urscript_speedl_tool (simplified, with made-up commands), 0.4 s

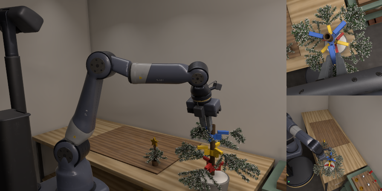R 228 292 879, 22 94 27, 77 1 -64, 11. Base. Camera 590, -1 18 98, 100 4 0

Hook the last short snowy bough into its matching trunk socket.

speedl(in_tool([0.003, -0.002, 0.001, 0.00, 0.00, 0.00]), a=5)
rq_move(255)
set_base([0.000, 0.000, 0.000])
